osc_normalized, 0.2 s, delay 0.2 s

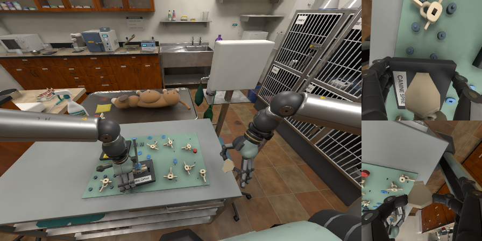R 349 -266 150, -17 40 -90, -95 -30 4, 40, tips 0 -33 130, 23 78 145, 0 25 131, -23 83 143. L 439 188 46, 0 6 -100, 99 13 0, 114, tips 0 67 145, 23 -65 147, 0 -65 147, -23 -64 147. Base. Camera 138 -14 636, 73 -13 -67, -18 -98 0

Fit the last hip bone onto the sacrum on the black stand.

[0.000, 0.000, 0.000, 0.000, 0.000, 0.000, 0.59, 0.000, 0.000, 0.000, 0.000, 0.000, 0.000, 0.000, 0.000, 0.000, 0.000, 0.000, 0.000, 0.047, -0.061, -0.024, -0.039, 0.001, -0.090, -0.57, 0.000, 0.000, 0.000, 0.000, 0.000, 0.000, 0.000, 0.000, 0.000, 0.000, 0.000, 0.000, 0.000, 0.000, 0.000]
